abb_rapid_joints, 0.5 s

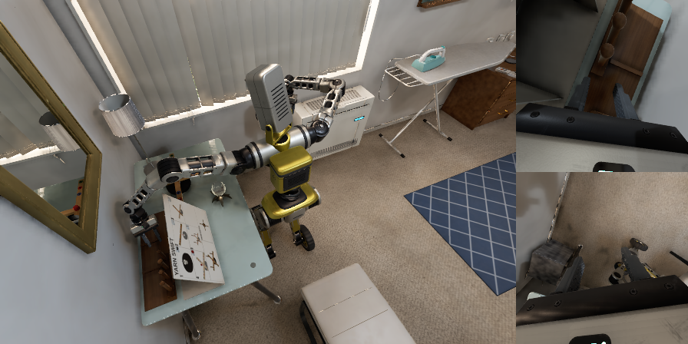R joints 115 54 -114 97 -76 84 -88, 459 -283 951, 0 0 -100, -79 -62 0, 64. L joints 12 119 -86 74 -51 62 -50, -15 701 869, -47 -4 -88, -10 99 1, 40. Torso joints 357. Base. Camera -714 399 1947, 61 -22 -76, -42 -90 -7
T_ROB_R: MoveAbsJ [114.8,54.0,-114.4,97.4,-76.2,84.3,-88.4], vmax, fine, tool0;
T_ROB_R: g_MoveTo 63.7;
T_ROB_L: MoveAbsJ [12.0,118.8,-86.0,73.7,-50.7,62.2,-50.1], vmax, fine, tool0;
T_ROB_L: g_MoveTo 40.0;
Set_torso [357.1];
Set_base [0.0,0.0,0.0];

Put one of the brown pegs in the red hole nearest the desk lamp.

T_ROB_L: MoveAbsJ [12.8,117.9,-91.3,72.1,-48.1,62.2,-50.1], vmax, fine, tool0;
